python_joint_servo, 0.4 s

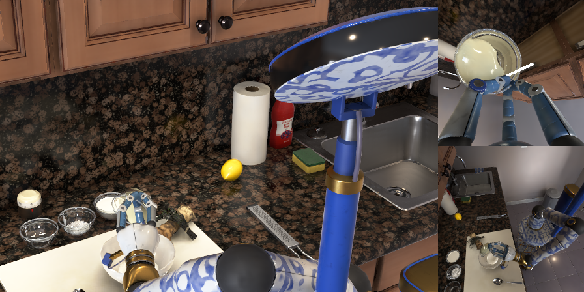R joints 74 -53 123 119 96 -70 -37, 468 257 237, 85 -37 37, -24 34 91, 1, tips 0 -9 145, -4 5 144, -10 -2 146. Torso joints 520. Camera -767 849 1100, 74 -48 -47, -53 -85 3
arm.servo_j([1.287, -0.928, 2.149, 2.073, 1.684, -1.230, -0.647])
arm.gripper.move(0.001)
arm.move_thumb(0.000, -0.009, 0.145)
arm.move_index(-0.004, 0.005, 0.144)
arm.move_middle(-0.010, -0.002, 0.146)
torso.move(0.520)

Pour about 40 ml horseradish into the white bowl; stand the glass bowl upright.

arm.servo_j([1.261, -0.930, 2.103, 2.130, 1.585, -1.344, -0.629])
arm.gripper.move(0.028)
arm.move_thumb(0.000, 0.011, 0.131)
arm.move_index(-0.025, -0.015, 0.121)
arm.move_middle(0.022, -0.013, 0.121)
